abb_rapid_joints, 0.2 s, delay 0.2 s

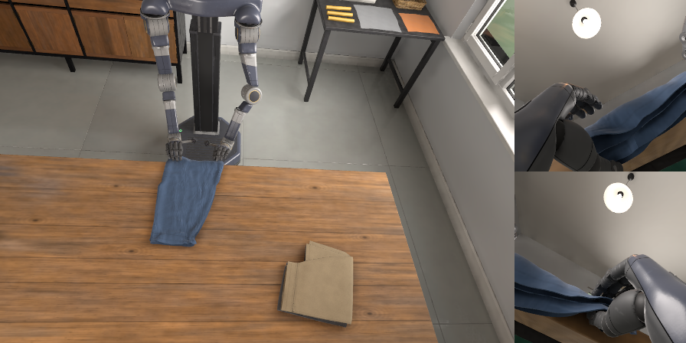R joints -21 15 11 33 -2 76 -1, 569 -81 762, 98 19 -8, 7 1 100, 12, tips 15 32 125, 21 60 125, 4 57 126, -13 58 122, -28 59 110. L joints 12 26 -84 25 -116 -87 167, 570 88 748, 98 -18 -7, -7 1 -100, 79, tips 15 1 124, 21 -94 126, 4 -94 125, -12 -95 122, -28 -95 107. Torso joints 530. Base. Camera 1535 120 2044, -58 11 -81, 2 99 12
T_ROB_R: MoveAbsJ [-20.7,14.7,10.9,32.7,-2.1,75.7,-1.3], vmax, fine, tool0;
T_ROB_R: g_MoveTo 11.9;
T_ROB_R: Set_thumb [15.3,31.9,124.6];
T_ROB_R: Set_index [20.7,60.5,125.2];
T_ROB_R: Set_middle [4.3,57.1,125.6];
T_ROB_R: Set_ring [-12.6,57.6,121.6];
T_ROB_R: Set_little [-27.9,59.1,109.5];
T_ROB_L: MoveAbsJ [11.7,26.2,-83.6,24.9,-116.3,-87.4,167.3], vmax, fine, tool0;
T_ROB_L: g_MoveTo 79.4;
T_ROB_L: Set_thumb [14.9,0.6,124.5];
T_ROB_L: Set_index [20.9,-93.7,125.7];
T_ROB_L: Set_middle [3.7,-94.0,125.0];
T_ROB_L: Set_ring [-12.3,-94.7,121.7];
T_ROB_L: Set_little [-27.8,-95.0,107.1];
Set_torso [529.8];
Set_base [0.0,0.0,0.0];

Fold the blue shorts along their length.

T_ROB_R: MoveAbsJ [-20.5,15.1,10.9,32.2,-2.3,75.9,-1.3], vmax, fine, tool0;
T_ROB_R: g_MoveTo 0.0;
T_ROB_R: Set_thumb [15.4,40.3,124.1];
T_ROB_R: Set_index [20.7,53.1,125.3];
T_ROB_R: Set_middle [4.2,48.8,125.1];
T_ROB_R: Set_ring [-12.7,49.4,121.8];
T_ROB_R: Set_little [-27.1,49.5,109.6];
T_ROB_L: MoveAbsJ [8.7,27.5,-82.2,22.0,-114.8,-87.5,168.7], vmax, fine, tool0;
T_ROB_L: g_MoveTo 79.7;
T_ROB_L: Set_thumb [14.6,0.9,124.5];
T_ROB_L: Set_index [20.9,-93.9,125.6];
T_ROB_L: Set_middle [3.8,-94.2,125.0];
T_ROB_L: Set_ring [-12.3,-94.0,121.9];
T_ROB_L: Set_little [-28.0,-95.6,107.1];
Set_base [-0.1,0.0,0.0];
